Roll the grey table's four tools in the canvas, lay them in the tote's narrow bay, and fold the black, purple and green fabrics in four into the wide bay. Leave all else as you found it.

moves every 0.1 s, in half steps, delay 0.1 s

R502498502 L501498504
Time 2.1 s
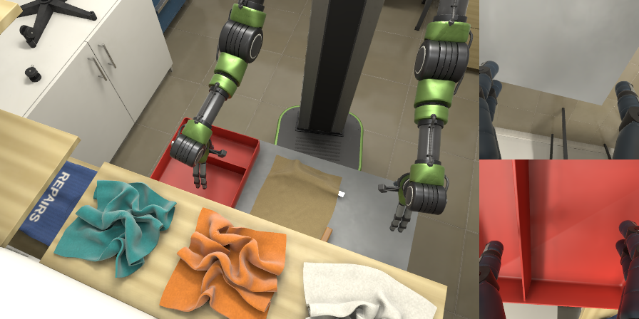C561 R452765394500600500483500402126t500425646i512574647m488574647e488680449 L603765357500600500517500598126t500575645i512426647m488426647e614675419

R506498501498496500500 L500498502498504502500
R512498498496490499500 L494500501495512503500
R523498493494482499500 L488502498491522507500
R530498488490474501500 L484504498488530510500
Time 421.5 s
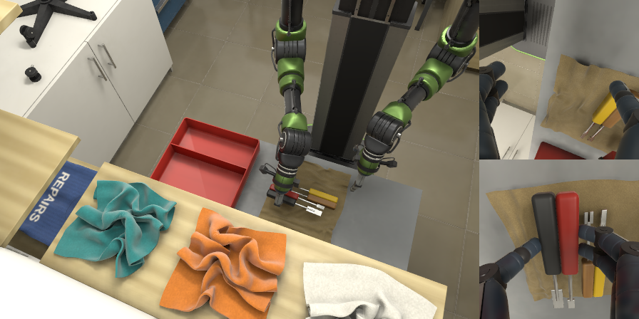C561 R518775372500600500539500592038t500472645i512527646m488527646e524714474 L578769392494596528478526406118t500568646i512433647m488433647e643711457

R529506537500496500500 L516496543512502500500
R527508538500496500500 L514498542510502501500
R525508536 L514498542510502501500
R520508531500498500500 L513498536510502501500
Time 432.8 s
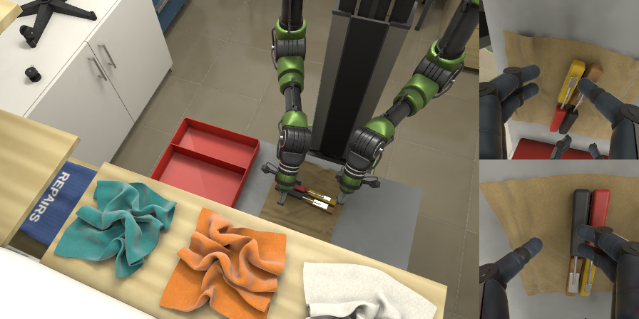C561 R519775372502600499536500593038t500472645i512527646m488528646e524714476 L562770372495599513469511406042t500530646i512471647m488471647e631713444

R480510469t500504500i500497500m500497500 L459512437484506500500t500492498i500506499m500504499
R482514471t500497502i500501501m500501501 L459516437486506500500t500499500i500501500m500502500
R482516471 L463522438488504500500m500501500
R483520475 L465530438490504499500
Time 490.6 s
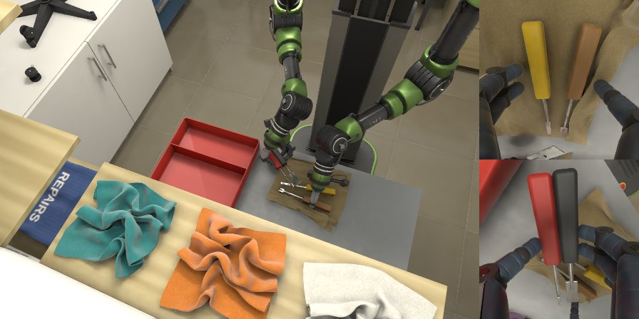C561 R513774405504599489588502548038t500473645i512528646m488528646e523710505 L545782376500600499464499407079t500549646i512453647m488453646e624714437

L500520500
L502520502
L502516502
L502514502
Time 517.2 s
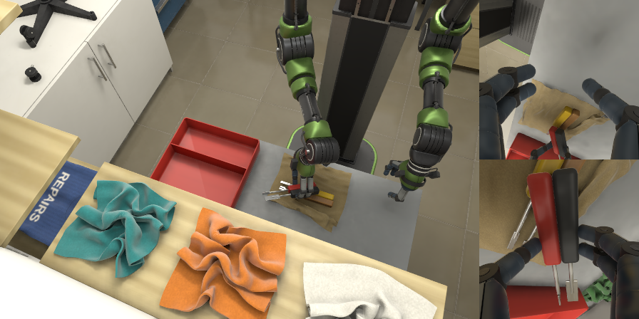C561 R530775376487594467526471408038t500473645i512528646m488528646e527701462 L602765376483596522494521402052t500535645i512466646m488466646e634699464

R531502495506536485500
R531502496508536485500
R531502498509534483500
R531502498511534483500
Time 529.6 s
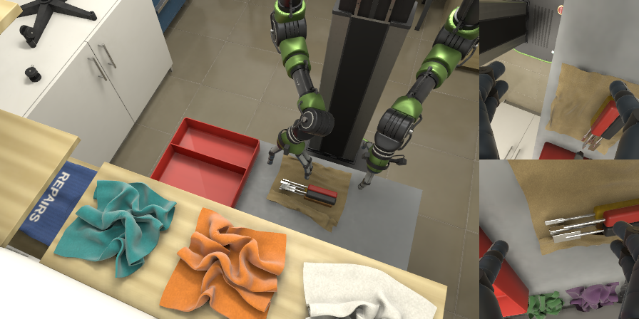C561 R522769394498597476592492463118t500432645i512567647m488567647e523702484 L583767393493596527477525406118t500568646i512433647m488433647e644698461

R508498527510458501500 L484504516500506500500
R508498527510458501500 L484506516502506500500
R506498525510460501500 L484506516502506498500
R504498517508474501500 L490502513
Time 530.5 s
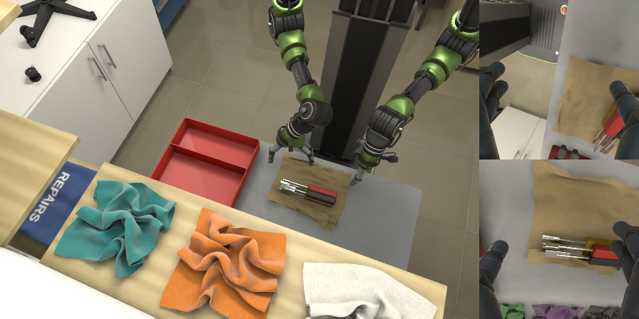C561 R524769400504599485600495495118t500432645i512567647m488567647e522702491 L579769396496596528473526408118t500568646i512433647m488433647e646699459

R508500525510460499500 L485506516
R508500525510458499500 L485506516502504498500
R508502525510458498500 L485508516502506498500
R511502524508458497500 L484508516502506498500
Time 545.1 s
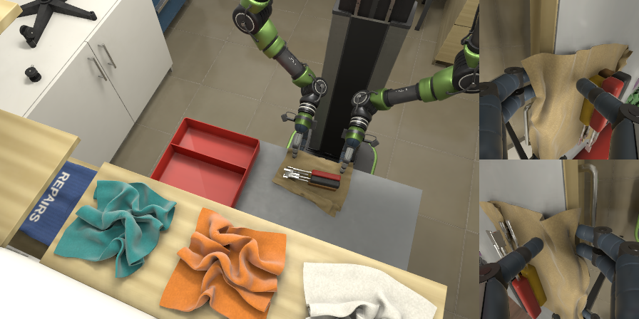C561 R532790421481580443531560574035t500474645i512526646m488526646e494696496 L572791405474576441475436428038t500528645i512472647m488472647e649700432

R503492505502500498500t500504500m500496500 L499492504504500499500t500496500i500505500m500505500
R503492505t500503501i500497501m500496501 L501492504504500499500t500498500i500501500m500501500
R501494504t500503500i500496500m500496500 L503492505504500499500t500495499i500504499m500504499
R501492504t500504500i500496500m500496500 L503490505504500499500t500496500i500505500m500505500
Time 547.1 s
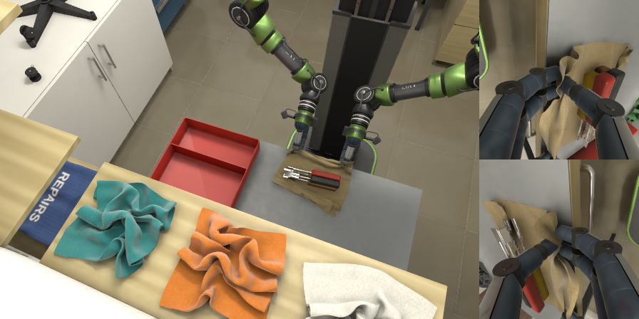C561 R532786422483584448533554577000t500492646i512505648m488505648e492694501 L573786406477583449472445422000t500507647i512494648m488495648e657697432

Lt500487494i500511495m500511495
Rt500512495 L500502500
hold
R500500500
hold
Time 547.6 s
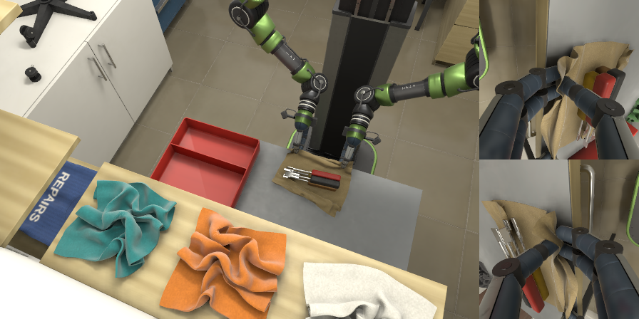C561 R532786422483584448533554577000t500493646i512505647m488505648e492694501 L573787406477583449472445422000t500507647i512494648m488497648e657697432

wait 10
R500494498502500500500 L500494498504500499500
R499488496506498499500 L501488496507500497500
R499482494510500498500 L499480494511500496500
R497476493513500496500 L499476492513500496500
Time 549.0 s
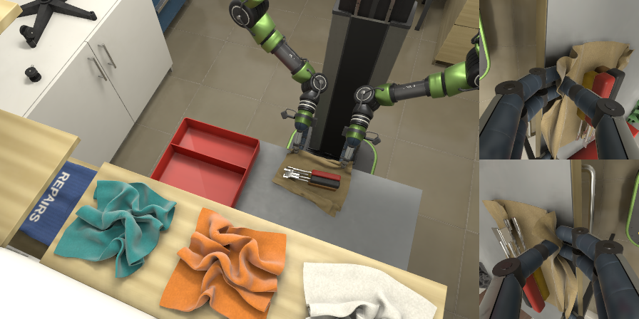C561 R532786421484585449533553578000t500493646i512505647m488505648e492694502 L572786405478584451471446421000t500507647i512494648m488497648e658697433

R497472492515500494500 L497474492515500496500
R496472489515498494500 L496472489515500494500
R496472489515498494500 L496472487515500494500
R494474487517500492500 L494472485517500494500
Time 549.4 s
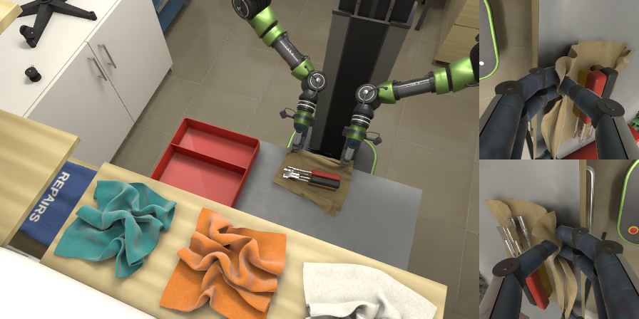C561 R531781420486589457534545583000t500493646i512505647m488505648e494692510 L572782404481589458470454416000t500507647i512494648m488497648e662696437

R494474483519500493500 L494476483517500494500
R493474479519500493500 L494476483519500493500
R493476477517498492500 L495478481519502493500
R491478476519498493500 L491478478519502493500
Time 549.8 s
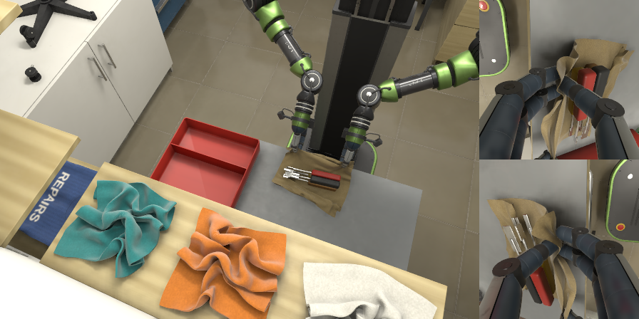C561 R530777417491594468535533587000t500493646i512505647m488505648e501692516 L571777401485594468468465412000t500507647i512494648m488497648e663695443

R491480476520498491500 L491480476519502493500
R491480476522500491500 L489480476521500493500
R490482474522500491500 L490482474521500493500
R490486472521498493500 L490484474521500493500
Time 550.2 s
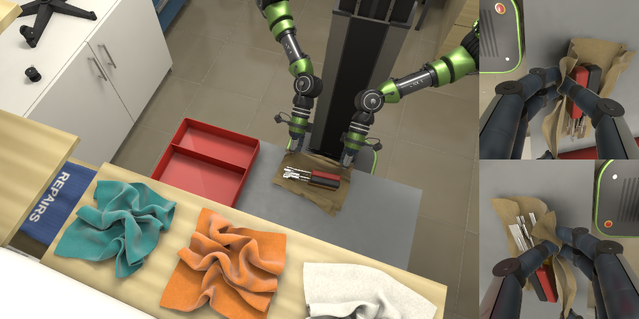C561 R529774413496598479536521591000t500493646i512505647m488505648e511693518 L570774398489597481466478409000t500507647i512494648m488497648e660696450

R490488472521498493500 L490488472521502493500
R490490472523498493500 L490488472521502493500
R490492472524498491500 L490490472522502491500
R490494472524498491500 L490492472522500491500
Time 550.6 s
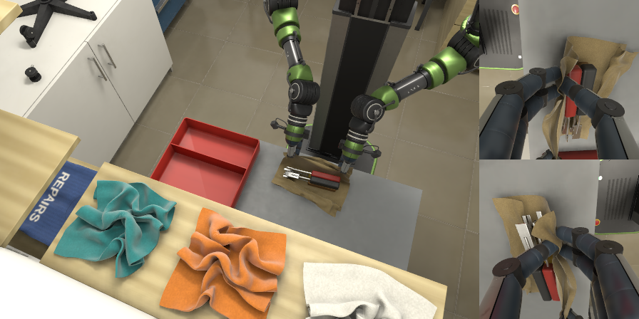C561 R527772409501600492536507593000t500493646i512505647m488505648e519697512 L568772393493600494464492407000t500507647i512494648m488497648e652698452

R488496472524500491500 L490496472522500491500
R488500470524500491500 L490500472524500491500
R488504472524500491500 L492504475524502491500
R490506472521498493500 L492504475524502491500
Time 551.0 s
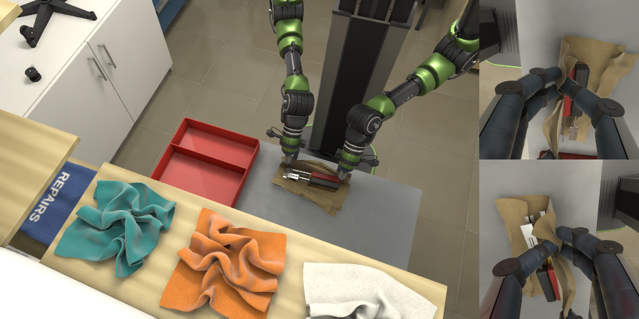C561 R525771404507600507536491593000t500493646i512505647m488505648e523700501 L566771389499600508464507407000t500507647i512494648m488497648e642701450

R492508475521498493500 L492508475522502491500
R492510475521500493500 L490510474522500491500
R492512475519500493500 L490512474521500493500
R491512476517500492500 L491514476519500493500
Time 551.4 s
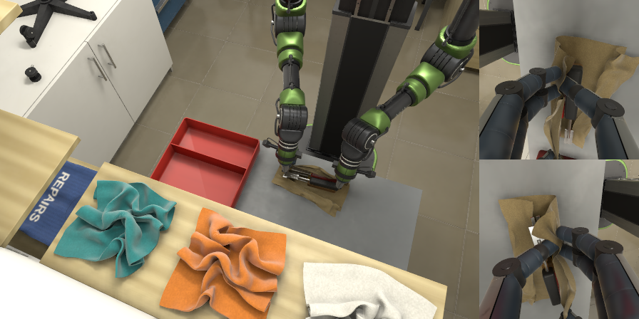C561 R523773399512597520534477591000t500493646i512505647m488505648e524702489 L564773384505598522464522409000t500506647i512494648m488497648e633702444

R493510481515498494500 L494512483515500494500
R494508487510500498500 L496508489511500496500
R497504493506500499500 L499504494
L500500498
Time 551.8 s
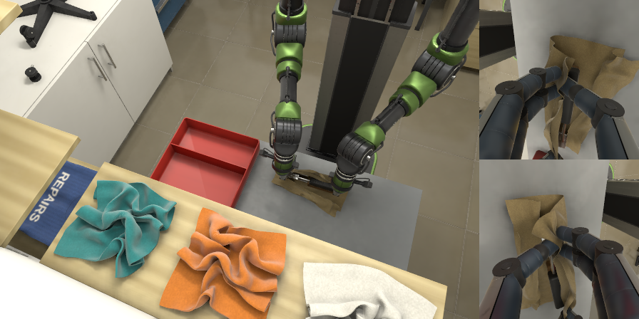C561 R522775396515594530533467588000t500493646i512505647m488505648e524703480 L563775381508594532465533412000t500506647i512494648m488497648e626702438

hold
hold
hold
hold
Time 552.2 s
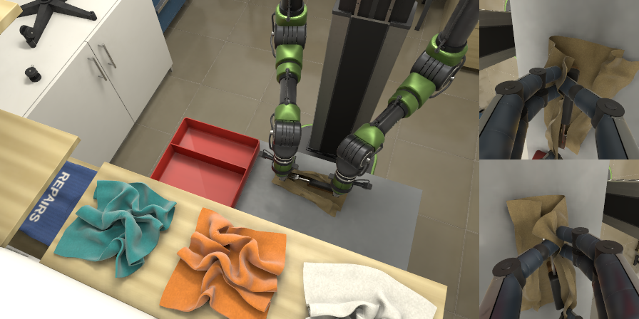C561 R522775395516594531533466588000t500493646i512505647m488505648e524703479 L563775380509594532465533412000t500506647i512494648m488497648e625702437

hold
hold
hold
hold
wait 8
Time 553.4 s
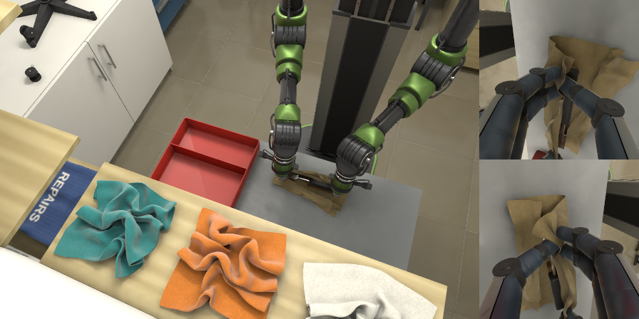C561 R521775395516594531533466588000t500493646i512505647m488505648e524703479 L563775380509594532465533412000t500506647i512494648m488497648e625702437

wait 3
R502506502496500501500 L500504500498500502500
R502512500492500503500 L500510500493500503500
R500514500489500504500 L500510498489500504500
R500508500485500504500 L500506498485500506500
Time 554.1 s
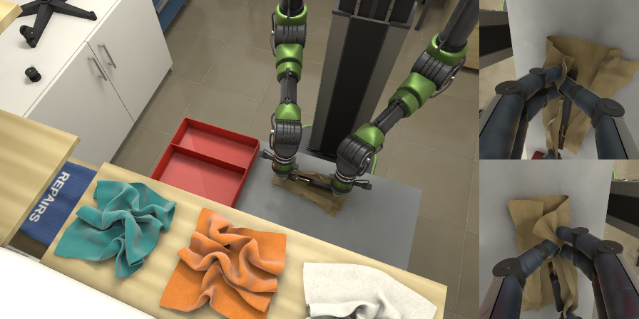C561 R522776395515595528533469589000t500493646i512505647m488505648e524703480 L563776380508595530465531412000t500506647i512494648m488497648e625702438

R500504500485500506500 L500504498483500506500
R500502500485500506500 L500502502485500506500t500488495i500510496m500509496
R498502498489502504500t500507496i500494497m500494497 L498502498489500504500t500493496i500506497m500504497
R499500494t500503498i500498498m500498498 L499502494t500497498i500503498m500501498
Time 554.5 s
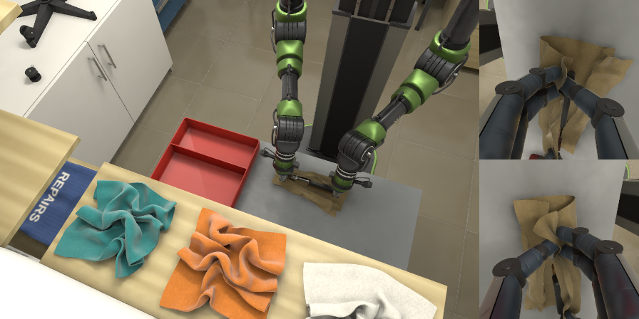C561 R521778395511597520534477591000t500493646i512505647m488505648e524702484 L562777379504598522464522409000t500506647i512494648m488497648e628702440

R498502490t500491499i500510499m500510499 L498502490498500500500t500509499i500492499m500489499
R496502487t500498499i500503499m500503499 L496502487t500502500i500499499m500496500
R494502485t500489500i500511500m500511500 L494502487t500511500i500490499m500488500
R494500485t500496500i500504500m500504500 L494504487t500507501i500497500m500496500
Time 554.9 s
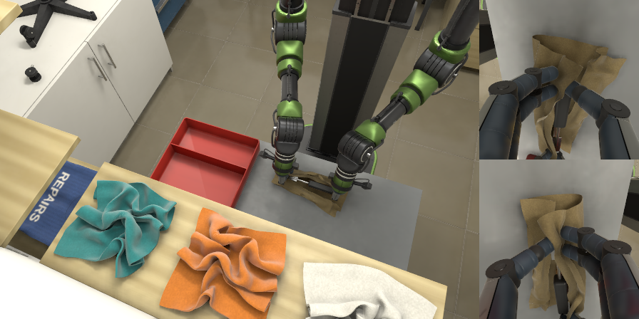C561 R521778393511598518535479591004t500489645i512510646m488510647e524702483 L562777377504598520464520409001t500509645i512491647m488491647e628702440

R494500485t500489500i500512500m500512500 L494504485t500517500i500489500m500489500
R494500485t500497500i500504500m500504500 L494502483t500510500i500497500m500497500
R494500485t500492500i500509500m500509500 L495500481t500512499i500490500m500490500
R494502485t500496500i500504500m500504500 L493500481t500502500i500495500m500495500
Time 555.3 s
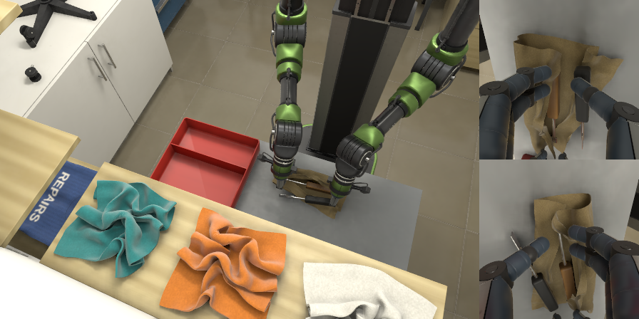C561 R519778390511598518535479591021t500480645i512519646m488519647e524703480 L560778374504598520464520409023t500523645i512483647m488483647e626703438

R494502483t500494500i500506500m500506500 L493500481t500502500i500493500m500493500
R494502483 L493502481t500502500i500494500m500494500
R495502481t500496500i500504500m500504500 L493504481i500495500
R495504481t500496500i500504500m500504500 L493504479t500503500i500496500m500496500
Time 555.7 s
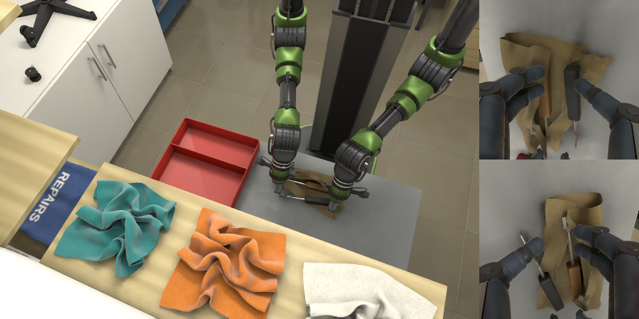C561 R518779386511598518535479591033t500474645i512525646m488524647e524702477 L559778371504598520464521409034t500527645i512475647m488475647e623702435

R494506483t500495500i500505500m500505500 L495504481t500504500i500495500m500495500
R494506485 L494504485t500504500
R494500485500500500500t500495500i500506500m500506500 L494500487500500500500t500505500i500494500m500494500
R496494487502498498500i500504500m500504500 L496496489504500499500i500496500m500496500
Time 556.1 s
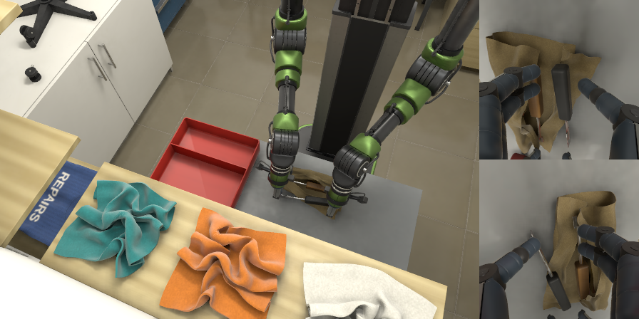C561 R517780383511598518535479591043t500469645i512529647m488529647e524702473 L558779367504598520464520409043t500531645i512470647m488470647e621702433

R497486492507498497500t500494500i500506500m500506500 L497486492507500497500t500506500i500494500m500494500
R497480493508500497500t500496500i500503500m500504500 L497480493508500497500t500504500i500496500m500496500
R498480498508500497500t500489500i500511500m500511500 L499480496t500511500i500489500m500489500
R502486502t500482500i500518500m500518500 L500486500504500499500t500518500i500482500m500482500
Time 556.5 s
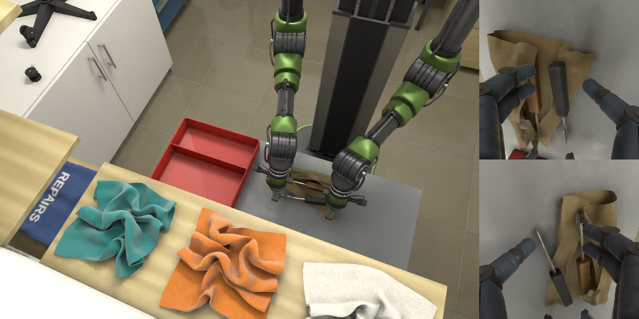C561 R516778381513597522534475591054t500464645i512535647m488535647e523702470 L557777365506597524464524410054t500536645i512465647m488465647e618702430

R504492503t500476500i500525500m500524500 Lt500524500i500476500m500476500
Rt500475500i500522500m500525500 Lt500522501i500478500m500475500
Ri500518499 Lt500517500i500483499m500483499
hold
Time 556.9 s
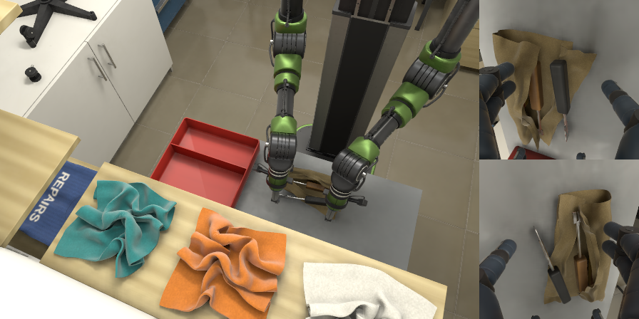C561 R516776381513596524534473590106t500438646i512560647m488561647e523702469 L557776365506597525464526410105t500562646i512440647m488439648e618702429

hold
R502494502502500500500i500502500 L500496502502500498500i500498500
R503488505504500499500 L498492502504500499500
R507484507507500497500 L497488504506500499500
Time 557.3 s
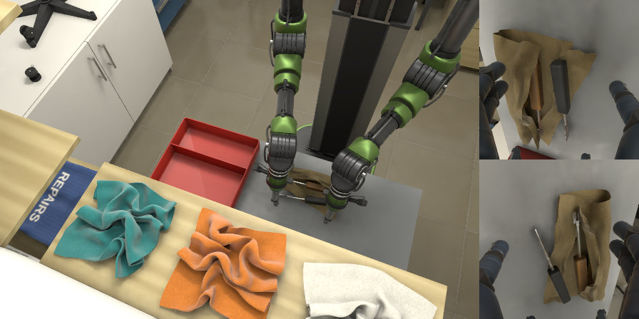C561 R517776381513596524534473590118t500432646i512567646m488566647e523702469 L557776365507596526465527410117t500568646i512433646m488433647e618701429

R507486509507500497500 L497488504506500499500
R508490511507500497500 L501490508506500499500
R510492514506500499500 L501492510504500499500
R510494516504500499500 L502496514504500499500
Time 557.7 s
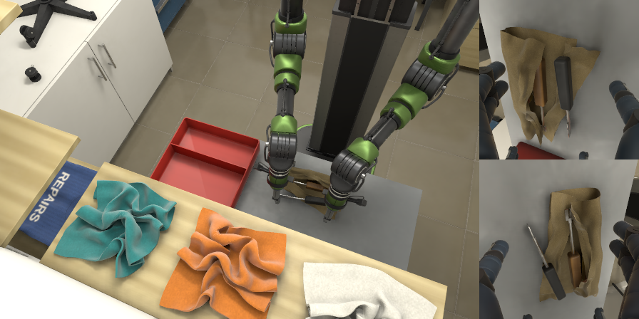C561 R518774383515595528533468589118t500432646i512567646m488566647e523702468 L556774366507595530465530411118t500568646i512433647m488433646e617701428

R509498520504500499500 L504498517504500499500
R509500520 L505500519504500499500
R509502520502500498500 L506502517504500499500
R509502520502500498500 L504502517
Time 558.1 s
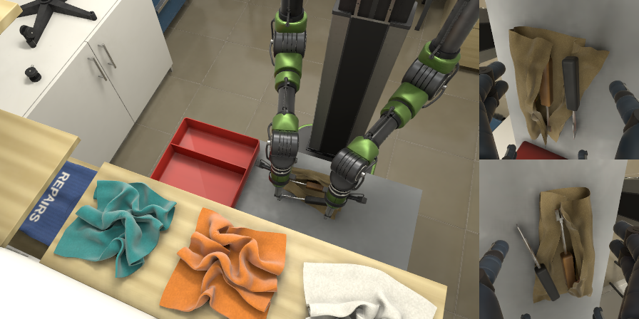C561 R519774386516594530533466588118t500432646i512567646m488566647e523702469 L557774369508594532465533412118t500568646i512433647m488433646e617701428

R509502520503500496500 L504502517504500501500
R510502518 L504502517
R508502517502500498500 L506504517
R508502517 L506504517502502500500
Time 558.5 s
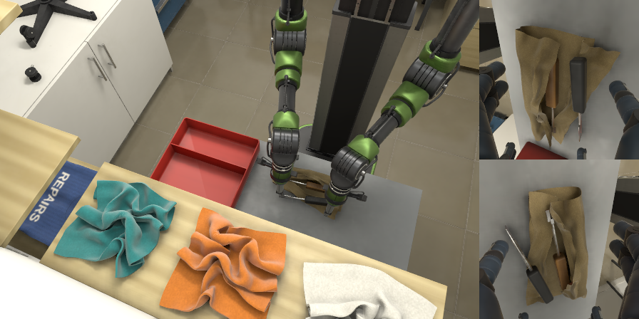C561 R521774389517593531532465588118t500432646i512567646m488566647e524702472 L557774371508594534465535413118t500568646i512433647m488433646e618702430

R509504520502500498500 L506504517
R509504520 L504504517502500500500
R509504520 L504504517502500500500
R508504517 L504504517
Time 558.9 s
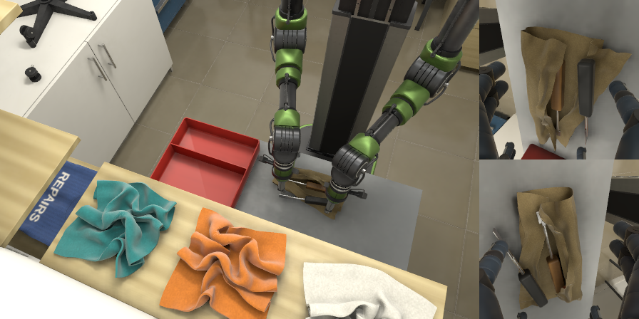C561 R522775392518593532532463587118t500432646i512567646m488566647e524702474 L558775374508593535465536413118t500568646i512433647m488433646e619702431

R510504518 L504504517502500500500
R510504518502500500500 L504504517
R509504520 L504506517
R508504517 L504506517
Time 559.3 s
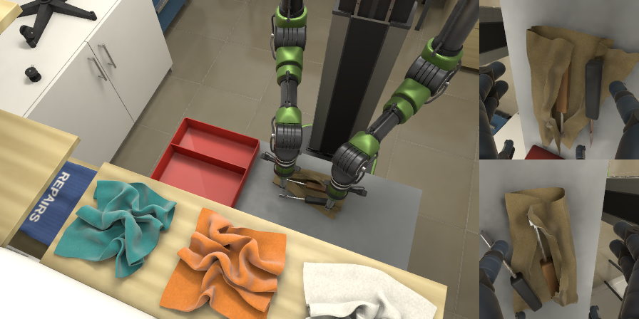C561 R524776395518593533532463587118t500432646i512567646m488566647e524702477 L559776377508593536465536414118t500568646i512433647m488433646e620702432

R508504517 L504506517
R506504515 L504504515
R506504513 L502504510
L501502506
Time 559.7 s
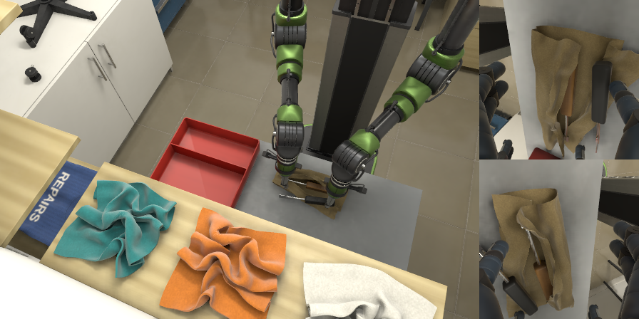C561 R525777397518593533532463587118t500432646i512567646m488566647e524703479 L559777379508593536465536414118t500568646i512433647m488433646e622702434

hold
hold
hold
R500494502498500500500t500504500i500495500m500497499 L502494502t500496500i500504500m500504500
R500490502t500512500i500488500m500490499 L502490502498500500500t500488500i500512500m500512500
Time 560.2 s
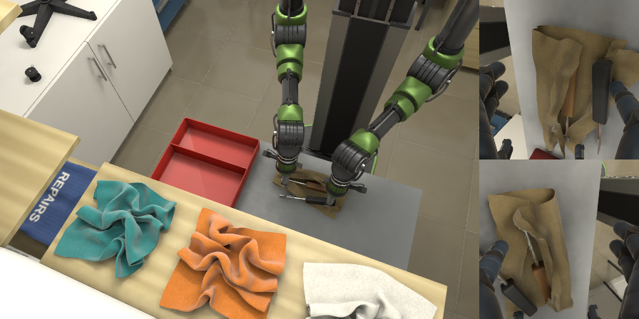C561 R525777398518593533532462587118t500432646i512567646m488566647e524703480 L559778380508593536465536414118t500568646i512433647m488433646e622702434

R499484504496500501500i500488500m500489500 L502484502496500501500m500512500
R500478502494500501500t500511500i500488500m500488500 L500480502494500501500t500489500i500511500m500512500
R500478502493500503500t500511500i500488500m500488500 L499478504494500501500t500489500i500512500m500512500
R500478502493500503500t500511500i500488500m500488500 L499478504493500503500t500489500i500512500m500512500
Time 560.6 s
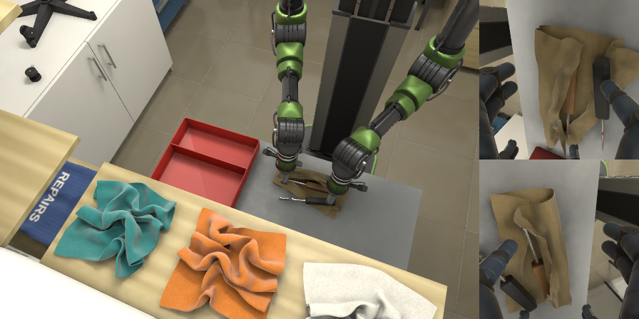C561 R525775398518593531532465588095t500444646i512555647m488555647e524702481 L559775380508594534464535413094t500556646i512445647m488445647e623702435

R498482502493500503500t500511500i500488500m500488500 L499482504493500503500t500489500i500512500m500512500
R496486499492500501500t500511500i500488500m500488500 L497486504493500503500t500489500i500512500m500512500
R494490499492500501500t500512500i500488500m500488500 L497490504492500503500t500489500i500512500m500512500
R494492499492500501500t500512500i500488500m500488500 L495492503492498503500t500488500i500512500m500512500
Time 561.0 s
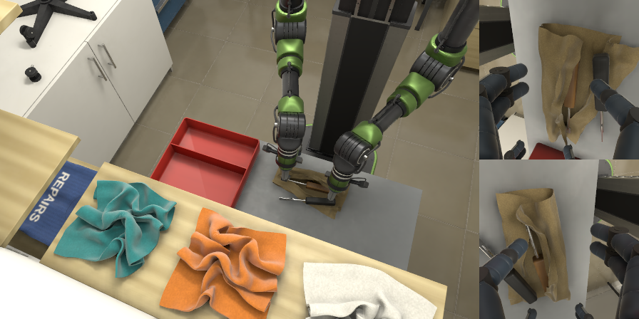C561 R525771398516595527533469589068t500457646i512541647m488541647e524702484 L559772380506595530464530412067t500543646i512458647m488459647e625702437

R494494499492500501500t500512500i500488500m500488500 L495494505492498501500t500488500i500512500m500512500
R494494497492502501500t500512500i500488500m500488500 L495494505494500501500i500507500m500506500
R494496497492502501500t500506500i500496500m500496500 L495496505493500503500t500495498i500504499m500504499
R494496497492502501500t500506498i500496499m500496499 L495496505492500503500t500496500i500503500m500503500
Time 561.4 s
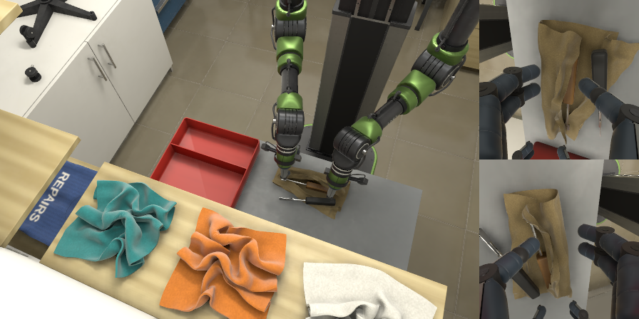C561 R524770397516596522533473591040t500471646i512527647m488528647e525702486 L558771381505597526464526410041t500530646i512472647m488472647e626703438

R494498497492500501500t500504500i500497500m500497500 L495498507492500503500t500495499i500503499m500503499
R494498497492500501500t500504499m500497499 L495498507492500503500t500490498i500508499m500507499
R492500497490500501500t500508498i500494499m500493499 L495498505492500503500t500499500i500501500m500501500
R492500497492500501500t500501500i500499500m500499500 L495500505t500494498i500505499m500505499
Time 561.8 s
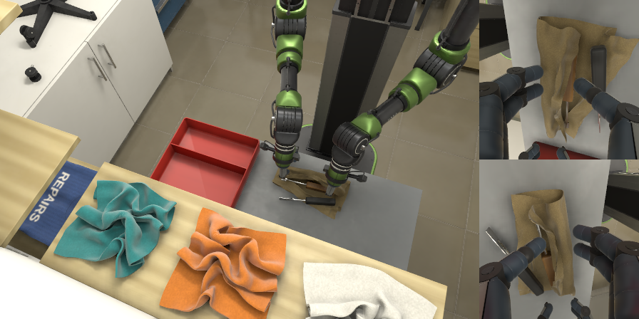C561 R522770396516597518534478592029t500477645i512523646m488523646e525702488 L557771381503598521464521409031t500524645i512475646m488476646e628703440

R494500497492500501500t500506499i500495499m500496499 L495500507494500501500t500504502i500499501m500499501
R494500497492500501500t500498502i500500501m500500501 L493502507492500503500t500503501m500499501
R494500497492502501500t500503499i500497499m500497499 L493502507492500503500i500498501
R494500499492502501500t500497501i500501501m500500501 L495502507492498503500
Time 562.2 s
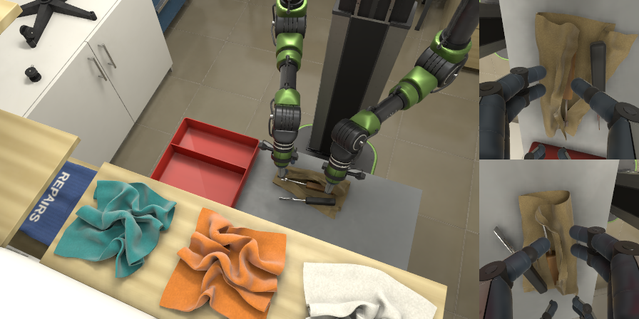C561 R521770395515598512534483593021t500482644i512519646m488520646e525702490 L556771382502599517464516408029t500523645i512477646m488477646e629702441

R494502499492502501500 L495502507492498503500
R494502499492500501500m500501501 L495504507492500503500
R494504497490500501500 L495504507493500503500
R494504497492500501500 L495506509493500503500
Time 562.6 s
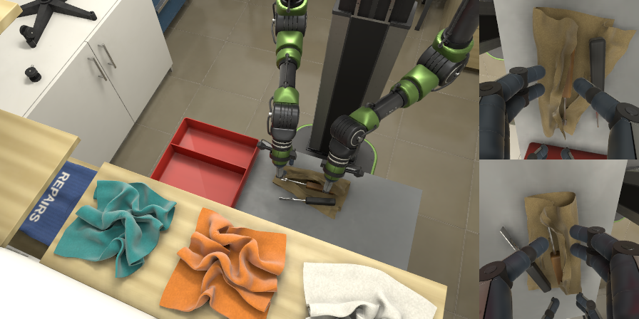C561 R520771395515599508535488593024t500479645i512520647m488520647e525702492 L555772383500599512464511407031t500525645i512476647m488477647e631702442

R494506497492502501500 L495506509493500503500
R496506499492502501500 L495508509492500503500
R496508501492502501500 L495510509492500503500
R496510501492500501500 L494512511492500503500
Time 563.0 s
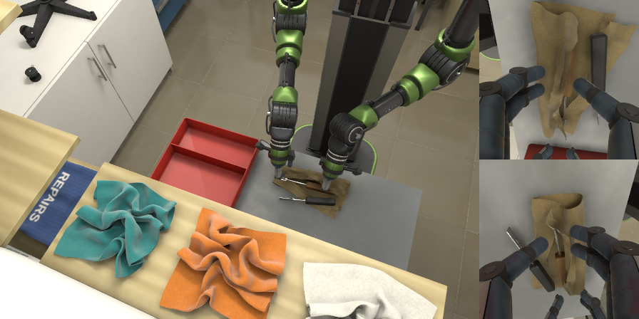C561 R519772394515599502535493593024t500479645i512520647m488520647e526701494 L553773384499600508464507407031t500525645i512476647m488477647e632702443

R496510501492500501500 L494512511493500503500
R496510499492500503500 L494512511493500503500
R496508499492502503500 L497510510494500501500
R498506500 L499508508496498501500
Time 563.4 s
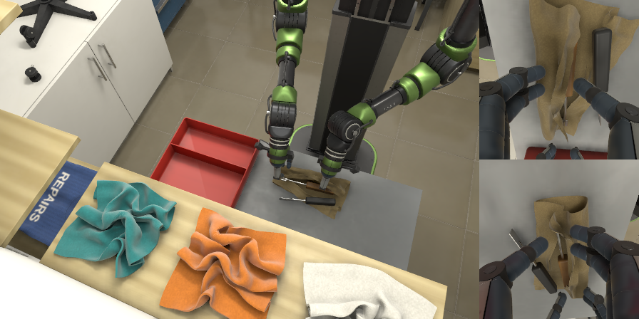C561 R518774394514599498536497593024t500479645i512520647m488520647e526701495 L552775386497600503464502407031t500525645i512476647m488477647e634702443

hold
hold
hold
R500498502t500496500i500504500m500504500 L499498496500498500500
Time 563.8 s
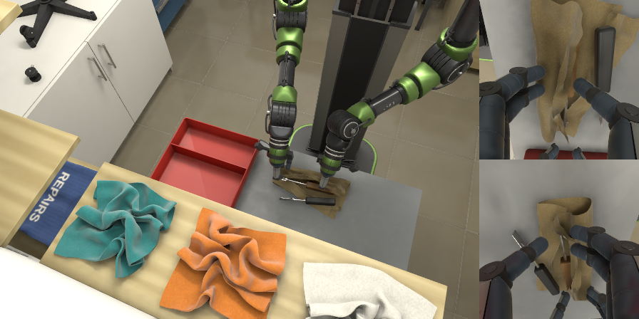C561 R517775393513599495536500593024t500479645i512520647m488520647e526701496 L552776386496600501464500407031t500525645i512476647m488477647e634702443

R497498504502498498500t500487500i500512500m500513500 L495496491500496500500
R493496505503498496500t500480500i500520500m500521500 L492496485502492498500
R491494505505498497500t500475500i500526500m500526500 L491494478504490499500
R491492505505500497500t500473500i500528500m500528500 L489494476504490499500
